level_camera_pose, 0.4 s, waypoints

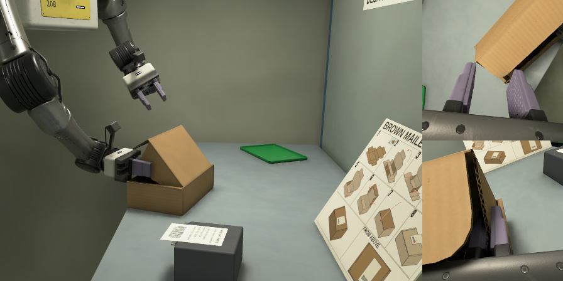R -153 323 1090, 93 7 -37, -37 4 -93, 2. L -160 174 1289, 57 70 -43, -82 49 -29, 41. Base. Camera 1253, 0 22 98, 100 -2 0
R462581523593507463463504407002 L460543572557570457418549471041 B500500500

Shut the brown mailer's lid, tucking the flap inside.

R462581523593506463463505407000 L459542563545583467412547497052
